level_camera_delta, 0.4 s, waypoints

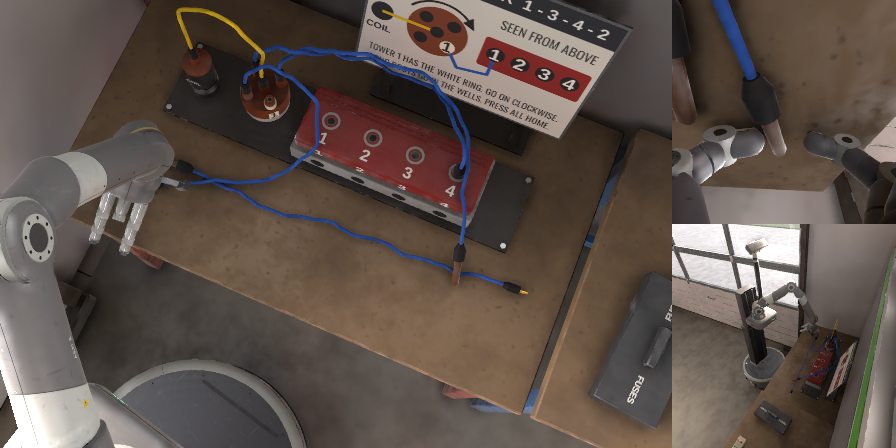R -411 1498 427, -32 95 4, -26 -5 -97, 35, tips 0 -30 157, 30 125 157, 0 28 160, -30 121 160. Base. Camera 1507, 0 97 23, 100 0 0

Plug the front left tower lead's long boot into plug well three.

R517500504497472501501t500500500i500500500m500500500r500504496
